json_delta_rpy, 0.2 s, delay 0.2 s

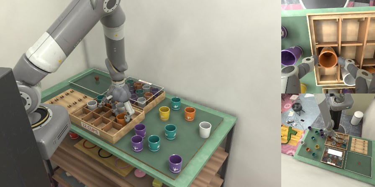R 441 -189 86, 1 1 -100, 51 86 1, 49, tips 0 -38 176, 30 126 155, 0 34 178, -30 126 155. Base. Camera -530 -535 835, 83 21 -52, 22 -98 -5

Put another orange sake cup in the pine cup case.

{"arm": {"position": {"x": -0.6, "y": -1.3, "z": 11.5}, "rotation": {"roll": 0.0, "pitch": 0.0, "yaw": -0.5}, "grip": 0.41, "thumb": {"thumb_x": 0.0, "thumb_y": -6.7, "thumb_z": 0.2}, "middle": {"middle_x": 0.0, "middle_y": 6.1, "middle_z": 0.0}}}
